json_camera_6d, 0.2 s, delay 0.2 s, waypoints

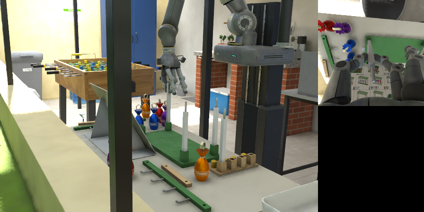R 50 -88 1721, 2 98 19, 51 16 -85, 10, tips 0 -19 175, 30 100 175, 0 15 177, -30 95 176. Base. Camera 551, 1 -97 -23
{"arm": {"position": [0.050, -0.088, 1.721], "rotation": [0.863, -0.112, 0.493, 0.506, 0.157, -0.848], "gripper": 0.010, "thumb": [0.000, -0.019, 0.175], "index": [0.030, 0.100, 0.175], "middle": [0.000, 0.015, 0.177], "ring": [-0.030, 0.095, 0.176]}, "base": [0.000, 0.000, 0.000]}

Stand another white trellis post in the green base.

{"arm": {"position": [0.049, -0.054, 1.729], "rotation": [0.872, -0.107, 0.478, 0.490, 0.159, -0.857], "gripper": 0.000, "thumb": [0.000, -0.008, 0.171], "index": [0.030, 0.100, 0.175], "middle": [0.000, -0.002, 0.170], "ring": [-0.030, 0.095, 0.176]}, "base": [0.000, 0.000, 0.000]}
